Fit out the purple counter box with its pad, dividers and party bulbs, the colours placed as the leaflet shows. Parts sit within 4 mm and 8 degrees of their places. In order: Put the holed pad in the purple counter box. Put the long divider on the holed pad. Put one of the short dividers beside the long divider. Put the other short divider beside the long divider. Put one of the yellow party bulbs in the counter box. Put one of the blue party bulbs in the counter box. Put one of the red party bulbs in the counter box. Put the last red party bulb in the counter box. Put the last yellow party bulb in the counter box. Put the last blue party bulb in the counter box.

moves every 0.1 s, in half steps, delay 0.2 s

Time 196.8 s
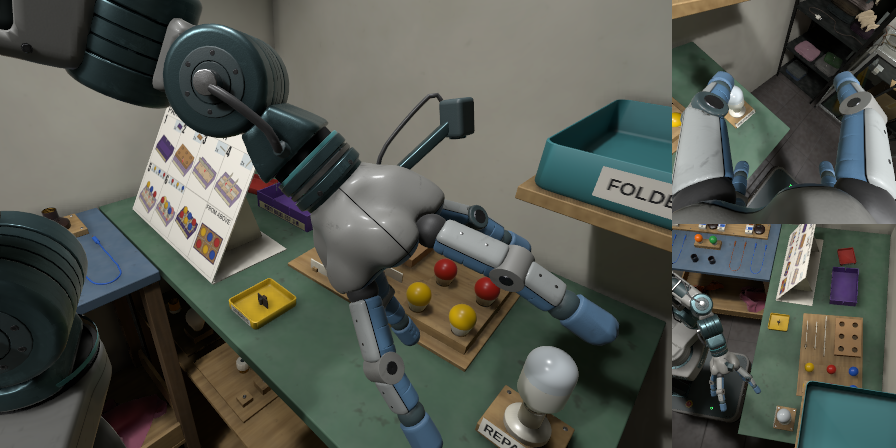C532 R528560305572565477445534424160t500407658i593500658m500593658r407500658e416496307

hold
B496500502
B486500506
B472500511
B459499517
B449499521
B443499522
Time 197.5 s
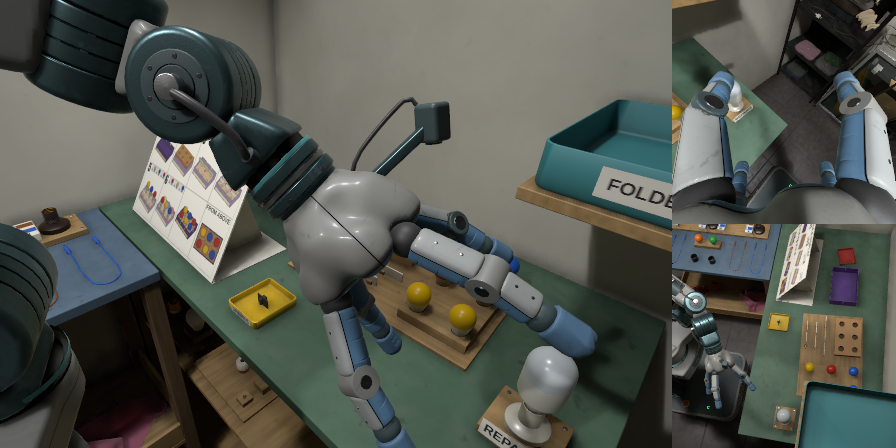C532 R522561301572565478446534423160t500407658i593500658m500593658r407500658e411496302

B440499523
R500500500 B441499524
B446499522
B454499518
B464499514
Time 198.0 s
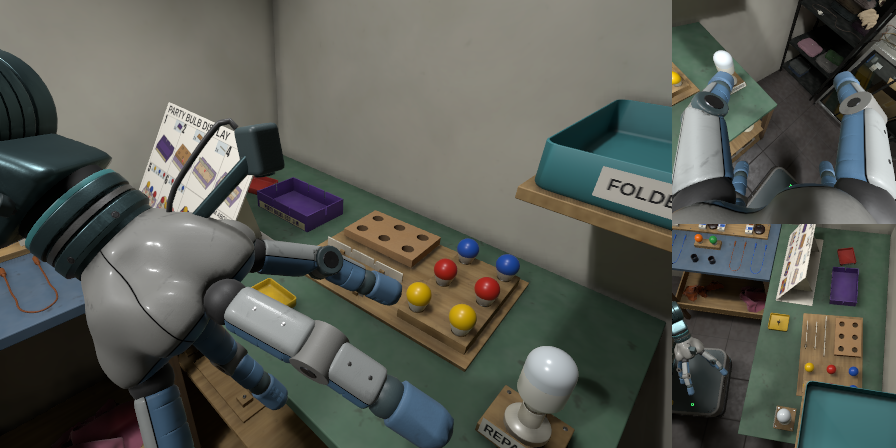C532 R496560286574565485453534418160t500407658i593500658m500593658r407500658e386496278

B477500508
B491500503
B500500505
B504500515
B507500527
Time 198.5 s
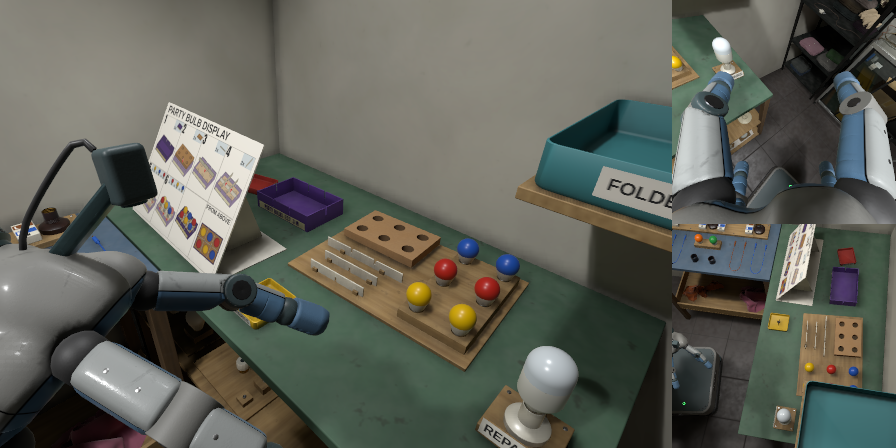C532 R486560280575565488457534416160t500407658i593500658m500593658r407500658e374496265

B509500538
B511500546
B512500554
R498500501 B514501562
B516501568
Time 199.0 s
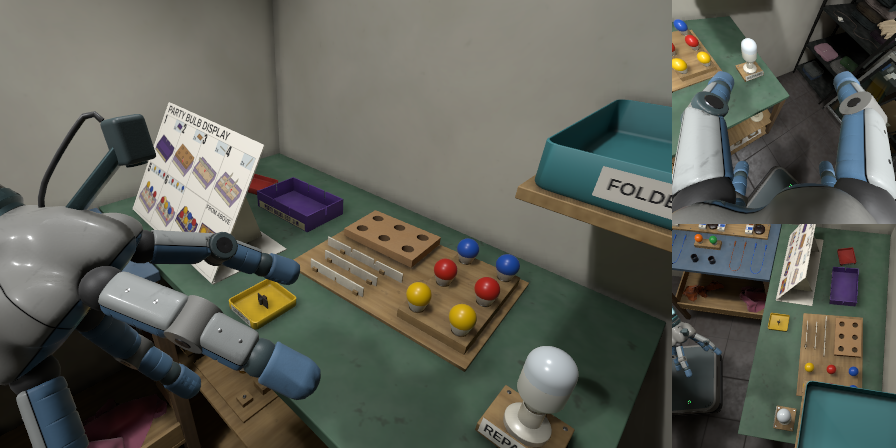C532 R480560294576565497468534412160t500407658i593500658m500593658r407500658e372496265

B517501572
B517501576
B518501580
B519501581
R500500502 B519501581
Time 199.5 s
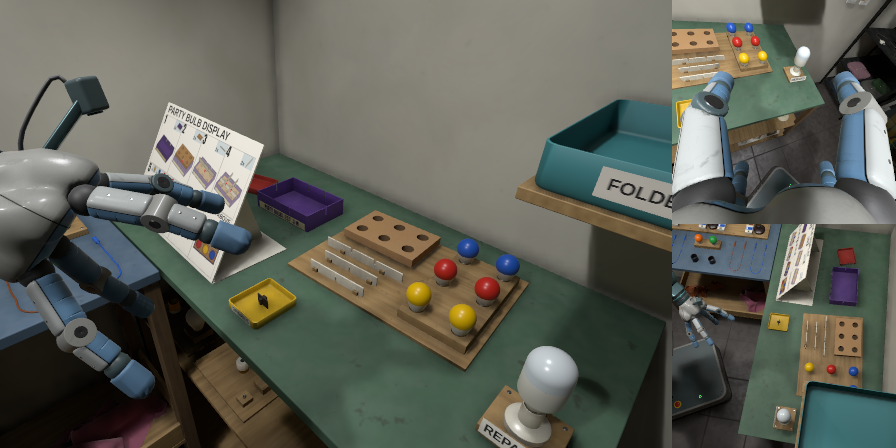C532 R462561322574565517492534406160t500407658i593500658m500593658r407500658e366496265

B518501580
B517501577
B516501572
B515501566
B514501559
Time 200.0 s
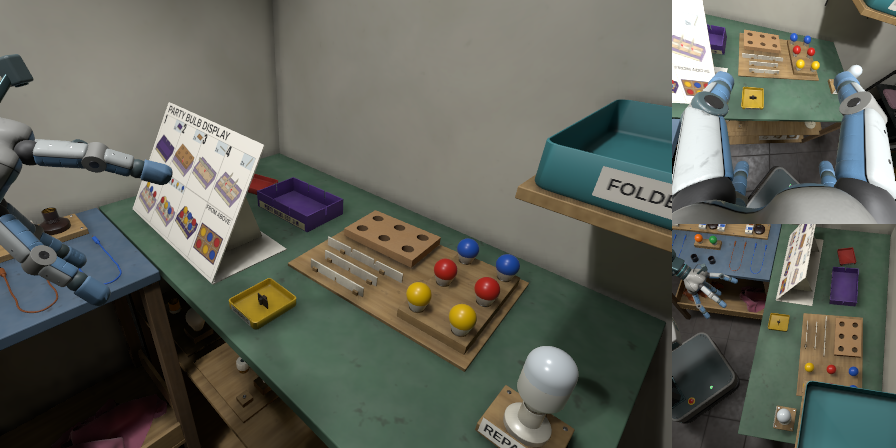C532 R435560346566565538520534408160t500407658i593500658m500593658r407500658e359496264

B512501551
B510501543
R503500499 B508501533
B506500522
B503500511
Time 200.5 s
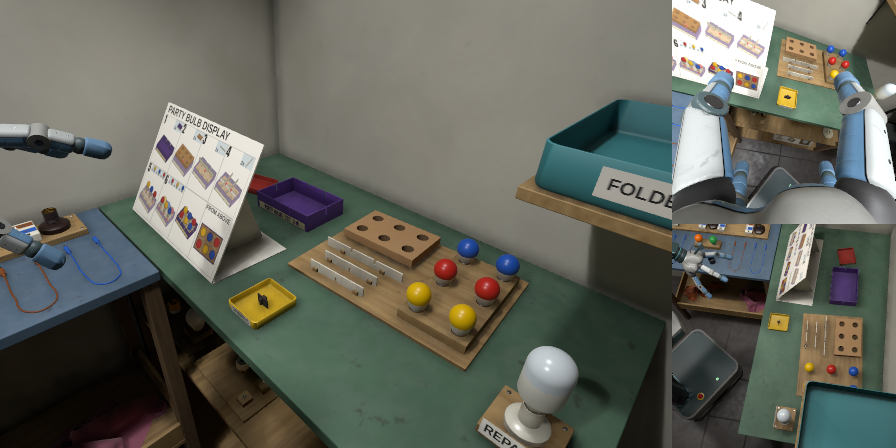C532 R413560357557565550538534414160t500407658i593500658m500593658r407500658e355496261

R503500499 B501500502
B503500493
B508500482
B512500472
R501500503 B516500463
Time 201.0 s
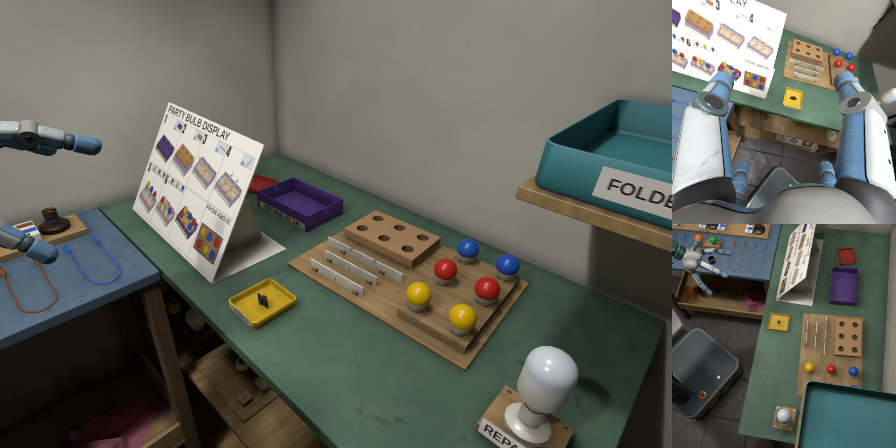C532 R411560359556565552539534415160t500407658i593500658m500593658r407500658e354496261

B519499455
R502500501 B523499447
B527499441
B530499435
R502500501 B531498428
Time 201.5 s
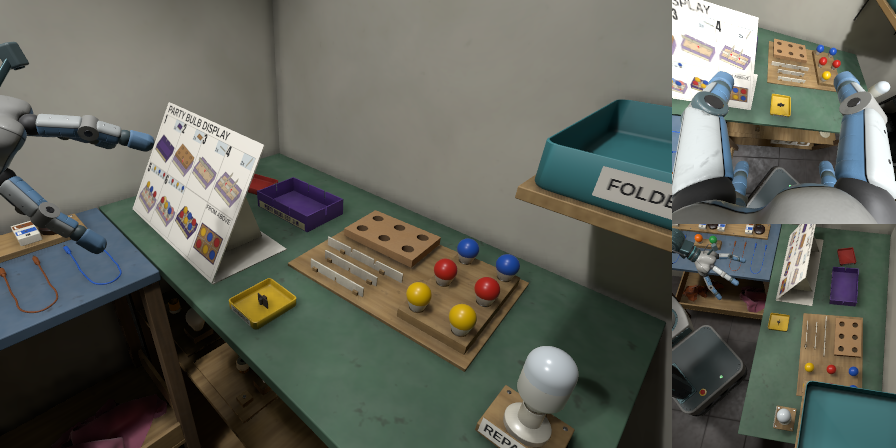C532 R426560366563565542525534409160t500407658i593500658m500593658r407500658e354496277

B533498424
B535498422
B536497420
B537497417
B537497418
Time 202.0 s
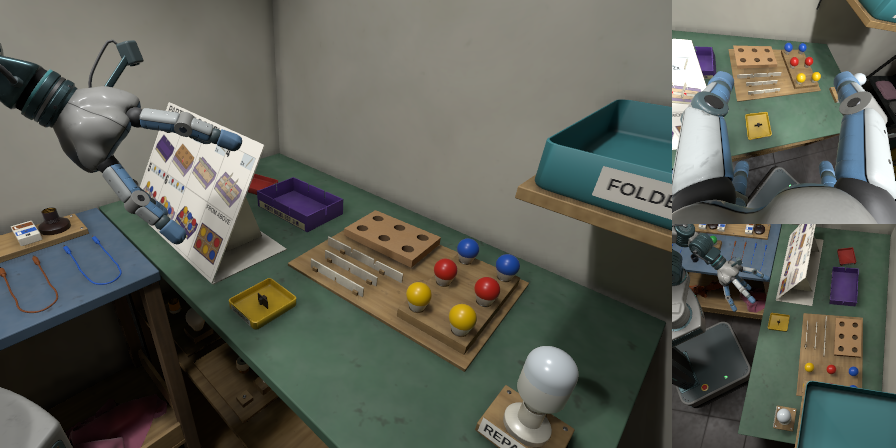C532 R454560372572565523499534406160t500407658i593500658m500593658r407500658e360496306

B536497420
B535497422
R502500500 B533497427
B531498432
B529498438
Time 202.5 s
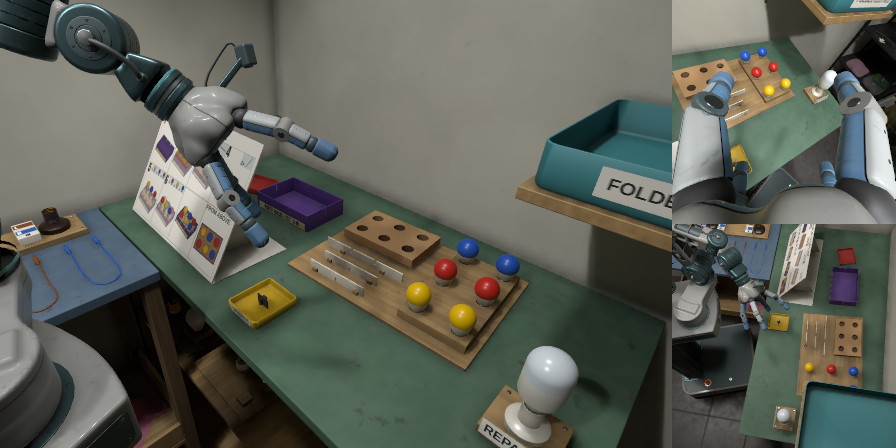C532 R486560370576565500471534411160t500407658i593500658m500593658r407500658e376496335

B526498444
B523498450
B519499459
B515499468
R497500499 B511499476
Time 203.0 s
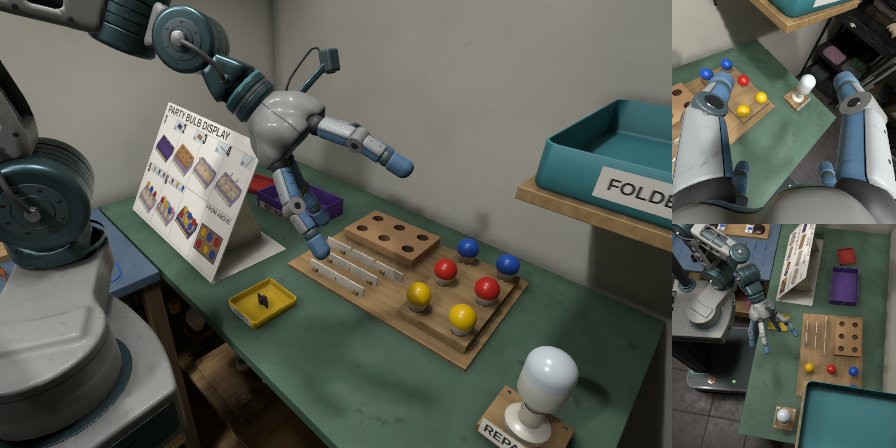C532 R508560362574565483452534419160t500407658i593500658m500593658r407500658e394496354

R498500501 B507499485
B503499494
hold
hold
R500500500
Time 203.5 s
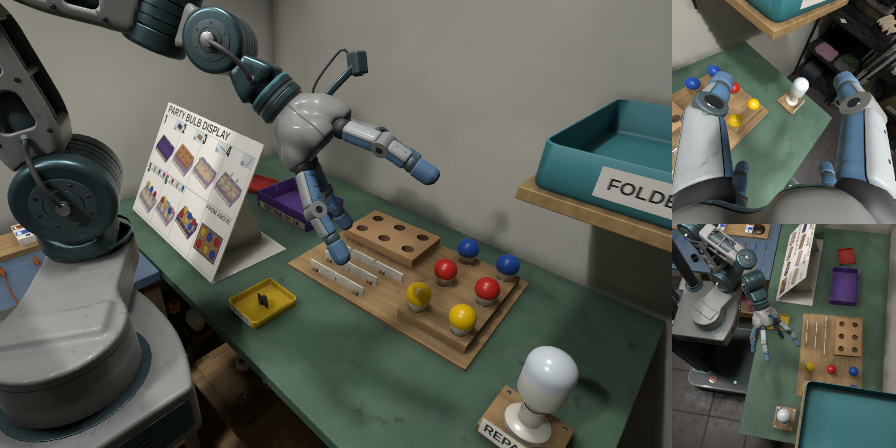C532 R514561360573565479447534422160t500407658i593500658m500593658r407500658e401496359

hold
hold
R506500508495494503500t500512500i488500500m500488500r512500500 B500500500
R513500515490488507500
R520500525487482509500t500511499i489500499m500489499r511500499
R523500530485476513500t500510499i490500499m500490499r510500499
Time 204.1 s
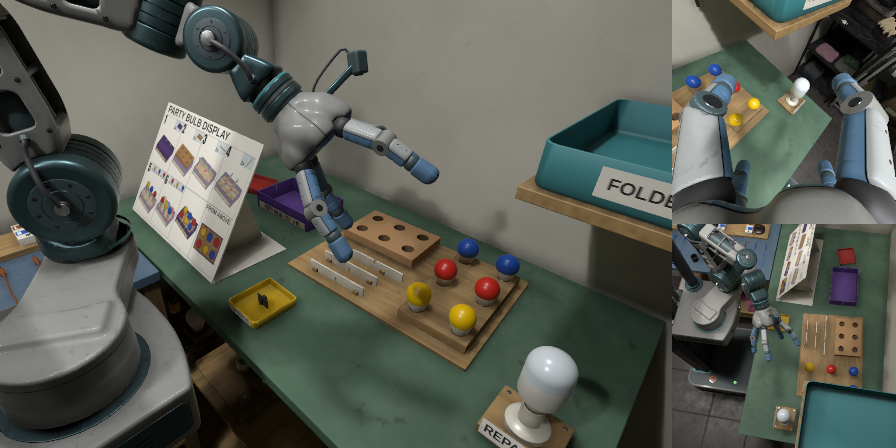C532 R514561361572566479449531420154t500414658i587500658m500587658r413500658e402496359

R527500537481472515500t500511500i489500500m500489500r511500500
R531500542478468514500t500512500i488500500m500488500r512500500
R532502548477462516500t500513500i488500500m500488500r512500500
R533504550475460517500t500512500i488500500m500488500r512500500
R533504550475458517500t500512500i488500500m500488500r512500500
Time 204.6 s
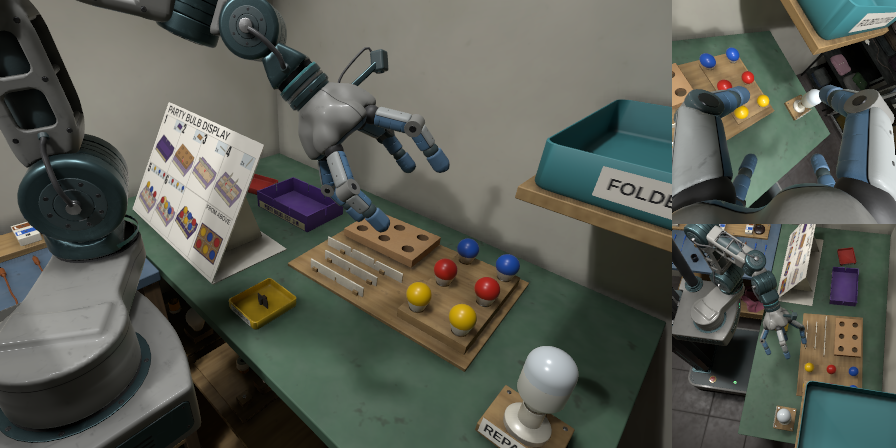C532 R521561370568571485467511406120t500432657i570500658m500570658r430500658e410495361

R532506551475458517500t500512500i488500500m500488500r512500500
R531506549475456517500t500512500i488500500m500488500r512500500
R531508549476456514500t500512500i488500500m500488500r512500500
R529508550477456513500t500505500i488500500m500488500r512500500
R525508548477456513500t500505500i495500500m500495500r505500500
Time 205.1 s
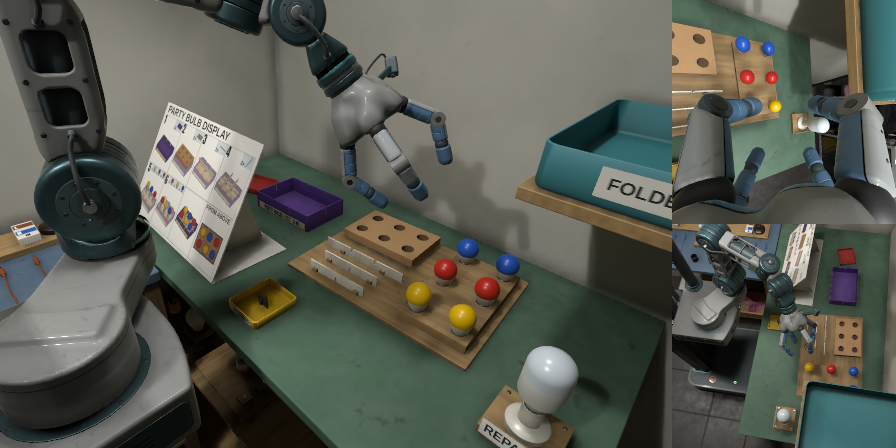C532 R529562384561579492505486401083t500451657i553500658m500553658r447500658e423494366

R525510548477456513500i495500500m500495500r505500500
R527512547477456513500t500505499i494500499m500494499r506500499
R524514547480454513500t500501500i499500500m500499500r501500500
R520516544480454513500i499500500m500499500r501500500
R519516543481454511500r499500500
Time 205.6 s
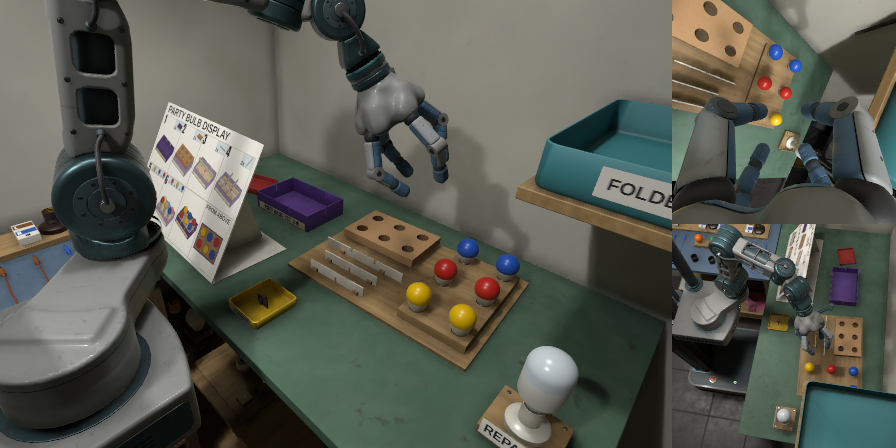C532 R536565396553585497545469416064t500459657i542500657m500542657r458500657e435495371

R520518544481454511500t500499500
R517518544481452511500
R516520542481452511500
R515520540482452509500
R515522540482452509500
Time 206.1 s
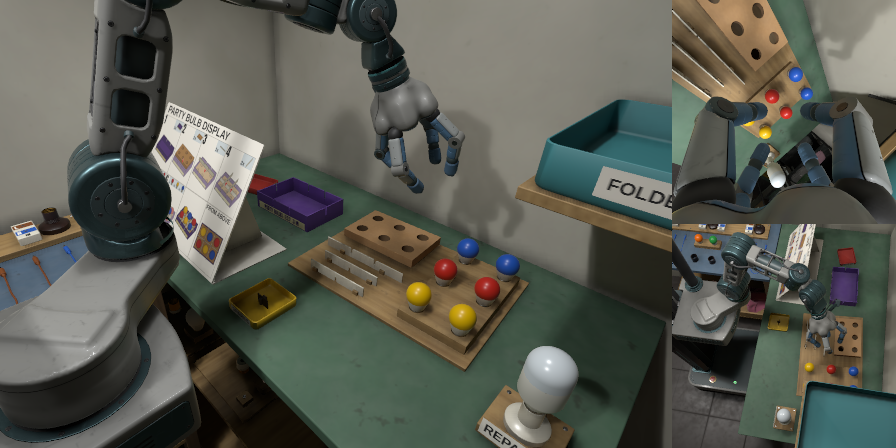C532 R540570408544590502578463449066t500457657i542500658m500542658r457500657e447497376

R514524539485452510500
R513524537485452510500
R510526537484452508500
R509528535486452507500
R508528533487452509500
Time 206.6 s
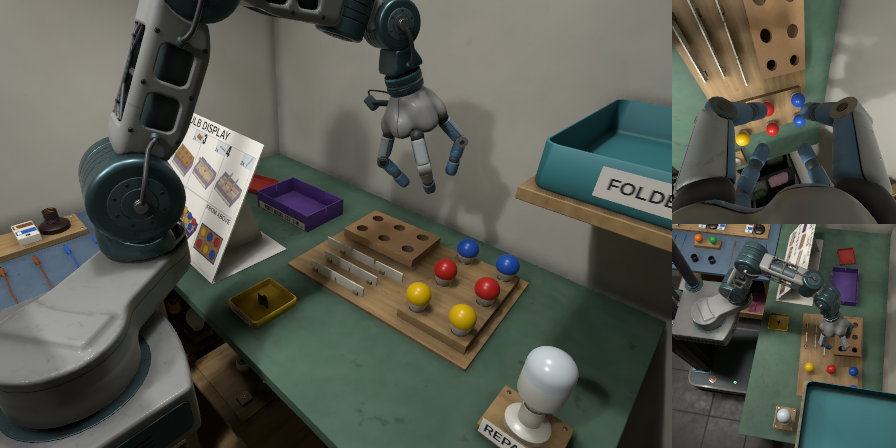C532 R543576418534594505594466493066t500457657i542500658m500542658r457500657e458501380

R507530532487450509500
R505532533487450509500e533524521
R502532532488450508500e532526522
R503534529488452508500
R503536527488452508500
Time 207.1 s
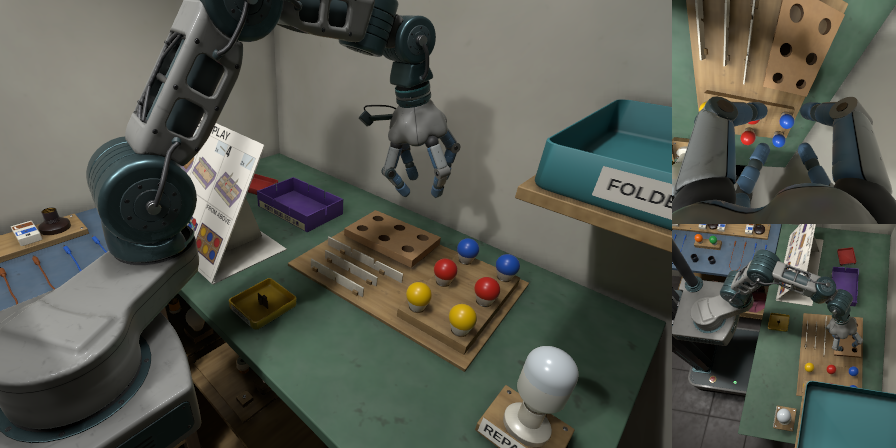C532 R545584427525597505589475539066t500457657i542500658m500542658r457500657e468506385

R502538528491450508500
R499538527491450508500
R498538523491450508500
R498540523491450508500
R497542521493450507500
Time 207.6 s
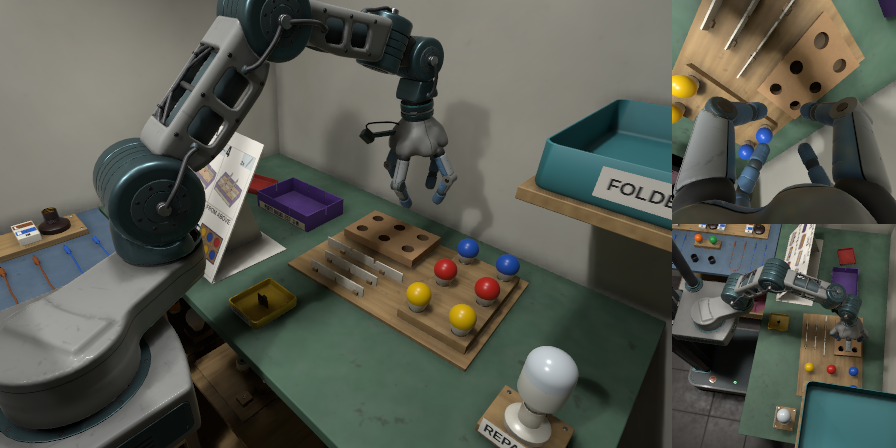C532 R545594434515599505564487576066t500457657i542500658m500542658r457500657e477512390

R495542521493450507500
R494542516494450509500
R494542516496454508500
R496538512497460507500
R495532511496464505500
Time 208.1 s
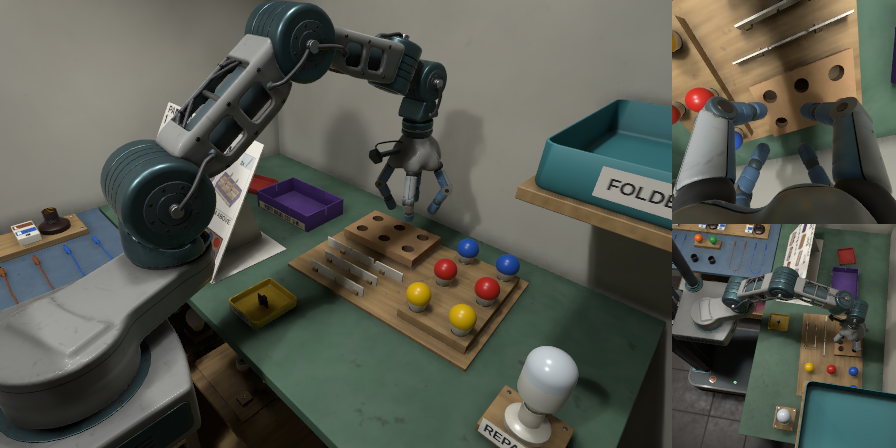C532 R543605439506600502525497597066t500457657i542500658m500542658r457500657e485519394

R496526508496470505500
R494522506498476504500
R498516504499484503500
R497512502499490503500
hold
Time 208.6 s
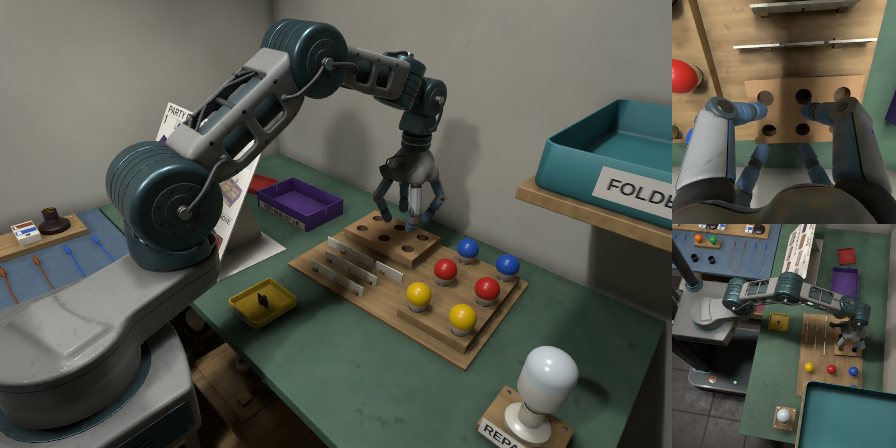C532 R542612441501600500497500600066t500457657i542500658m500542658r457500657e489525397

hold
hold
hold
hold
R502520499
R503540501
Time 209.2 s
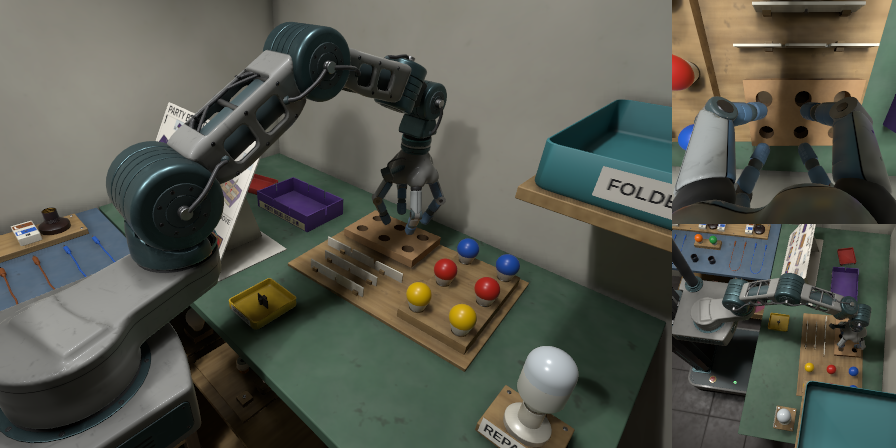C532 R542613442500600500494500600066t500457657i542500658m500542658r457500657e490526397

R503552501
R503548501
R499540498
R499532498
R500518500
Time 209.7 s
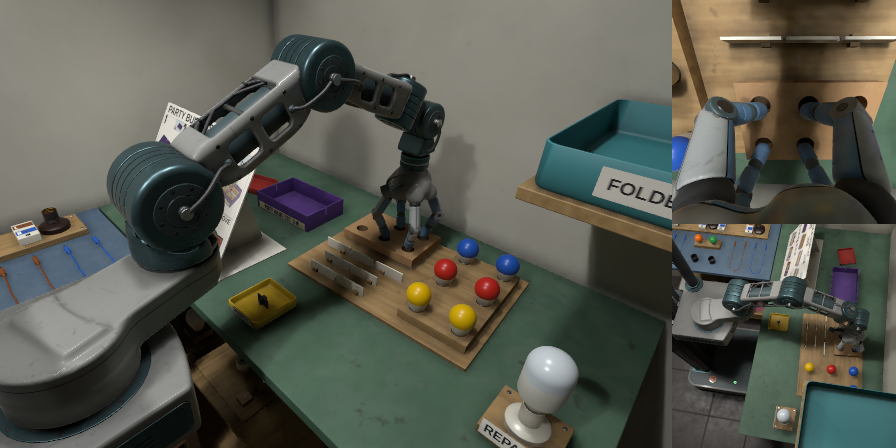C532 R542623442500600500494500600066t500457657i542500658m500542658r457500657e492530398

hold
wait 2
Rt500505500i495500500m500495500r505500500
hold
Rt500505500i495500500m500495500r505500500
Rt500505500i495500500m500495500r505500500
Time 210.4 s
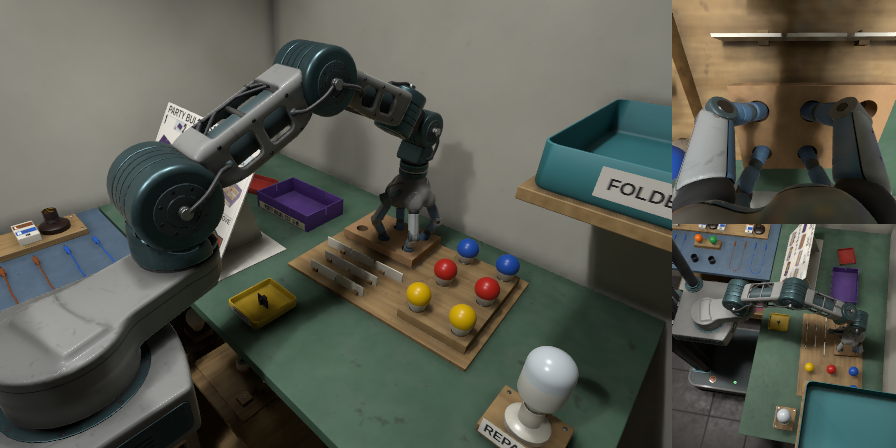C532 R542627442500600500494500600064t500458657i541500658m500541658r458500657e492532399

Rt500501500i499500500m500499500r501500500
Rt500506498i490500497m500490497r509500497
Rt500511496i481500493m500481493r518500494
Rt500515494i476500490m500475490r524500491
R500490500m500477491
R500470500
R500446500
R500428500
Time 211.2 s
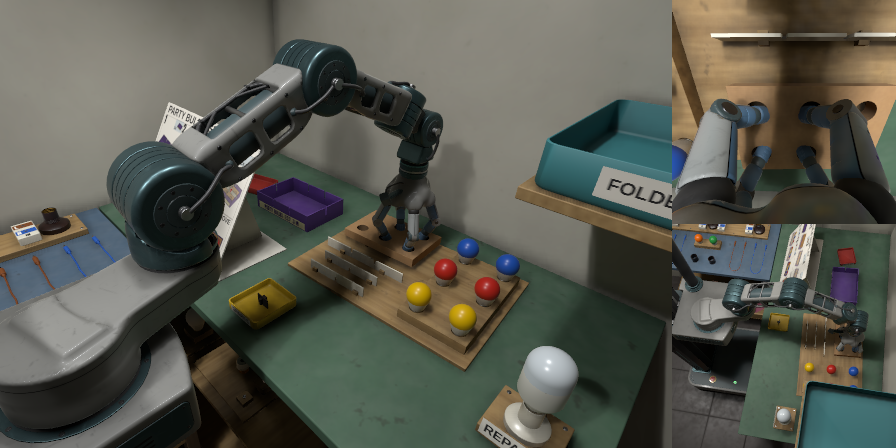C532 R542626442500600500494500600052t500464656i536500657m500536657r464500657e492531399

R492420506503500501500
R475418517504500499500
R450434533504500499500e456468506
R428462551
R416486561503500501500
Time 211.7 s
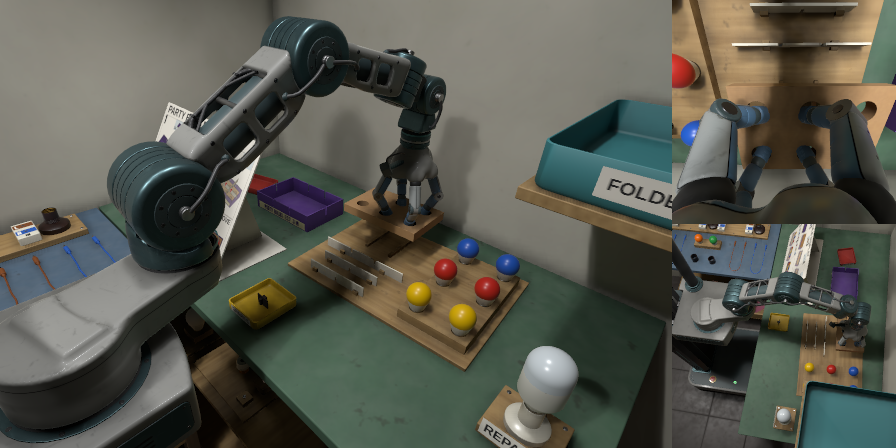C532 R540608443500600502494498600052t500464656i536500657m500536657r464500657e488523396

R413498564504500499500
R413500563504502499500
R411500565
R411500565503500501500
R413500564504500499500
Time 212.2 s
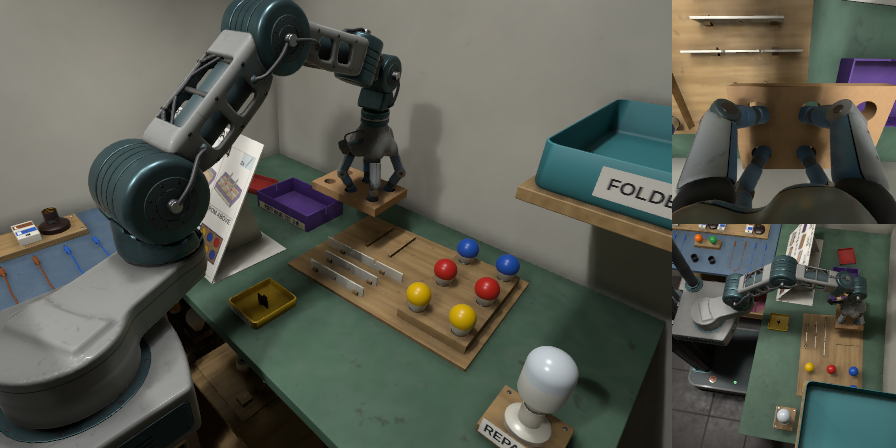C532 R520603458501600505495495600052t500464656i536500657m500536657r464500657e474518402

R413498563504500499500
R413498564504500499500
R418506560504502499500
R425516553
R443530541503500501500
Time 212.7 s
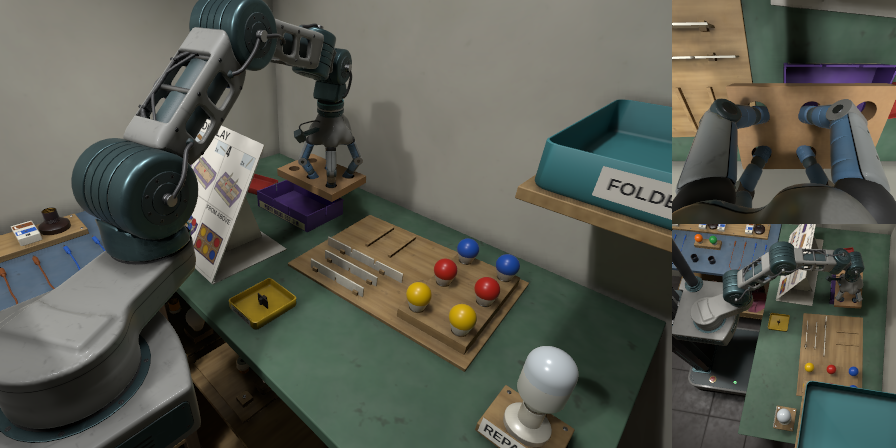C532 R497603475502600508496492600052t500464656i536500657m500536657r464500657e462519409

R468544524
R487544509
R495536503
R498522501
hold
